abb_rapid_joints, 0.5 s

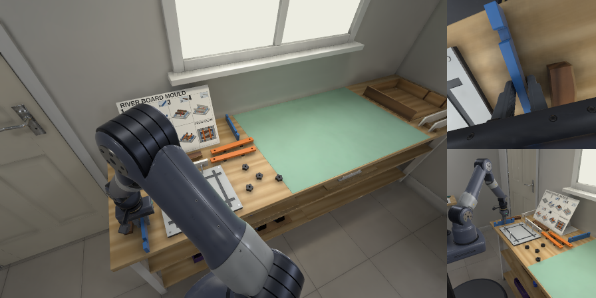R joints -32 50 90 1 40 36, 442 245 806, -1 1 -100, 7 100 0, 21. Torso joints 496. Base. Camera 15 120 1524, 64 -30 -71, -42 -91 0
MoveAbsJ [-32.5,50.3,89.9,0.8,39.9,35.8], vmax, fine, tool0;
g_MoveTo 20.9;
Set_torso [496.0];
Set_base [0.0,0.0,0.0];

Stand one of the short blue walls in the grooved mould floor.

MoveAbsJ [-32.4,49.1,90.1,0.7,40.8,35.8], vmax, fine, tool0;
g_MoveTo 0.0;
Set_base [0.1,0.0,0.0];
